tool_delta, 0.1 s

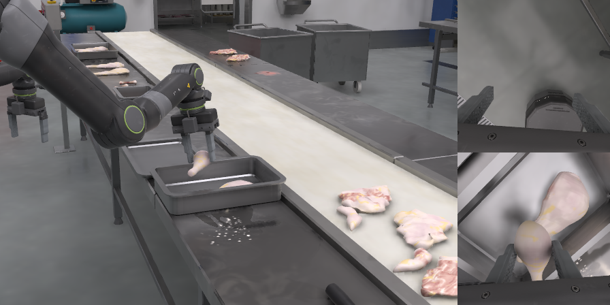R -67 492 1405, 17 98 -5, 94 -17 -29, 49. L -613 533 1713, 0 100 0, 91 0 -42, 110. Camera 1455, 0 32 95, 100 -1 0

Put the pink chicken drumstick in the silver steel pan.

R517458507500498512494 L500499500500500500500
